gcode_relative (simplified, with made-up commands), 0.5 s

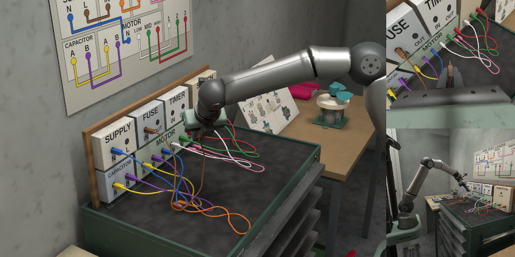R 649 36 1126, 48 -40 -78, -67 -74 -2, 12. Camera -7 1069 1732, 49 -76 -43, -85 -53 -3

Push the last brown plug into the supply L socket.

G91 G1 X34.9 Y67.4 Z30.2 A-1.8 B-1.5 C19.5 S0.0
